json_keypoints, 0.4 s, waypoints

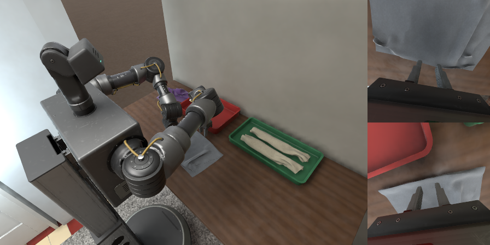R 572 6 887, 0 -1 -100, -12 -99 1, 32. L 367 31 888, 0 0 -100, -12 -99 0, 35. Base. Camera -20 -563 1755, 45 57 -68, 73 -68 -9
{"right": {"points": [572.2, 6.9, 1006.7, 575.1, 32.2, 886.5, 568.9, -19.6, 886.8]}, "left": {"points": [366.6, 30.2, 1007.5, 363.2, 3.3, 887.5, 370.0, 57.8, 887.6]}, "base": [0.0, 0.0, 0.000]}

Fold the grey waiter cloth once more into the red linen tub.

{"right": {"points": [569.6, 5.6, 980.1, 572.5, 33.8, 860.3, 566.0, -21.0, 859.9]}, "left": {"points": [369.8, 28.8, 980.3, 367.3, 1.1, 860.4, 373.5, 55.6, 860.2]}, "base": [-0.1, 0.0, 0.000]}
